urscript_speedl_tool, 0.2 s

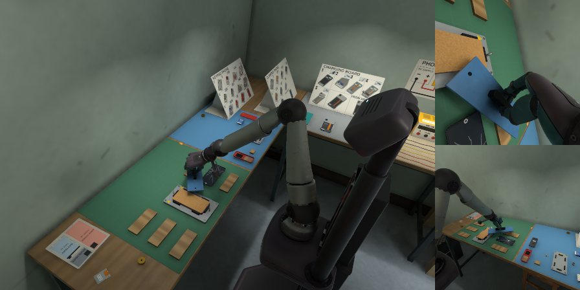R -64 935 981, -3 91 42, -99 2 -11, 10, tips 15 33 124, 23 58 126, 7 59 125, -10 41 57, -22 41 51. Base. Camera 1012, 3 62 79, 100 -5 0

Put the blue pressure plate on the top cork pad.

speedl(in_tool([0.140, 0.034, -0.064, -0.42, -0.01, -0.92]), a=5)
rq_move(255)
set_thumb([0.000, 0.000, 0.000])
set_index([0.000, 0.000, 0.000])
set_middle([0.000, 0.000, 0.000])
set_ring([-0.001, 0.006, -0.003])
set_little([0.000, 0.000, 0.000])
set_base([0.000, 0.000, 0.00])
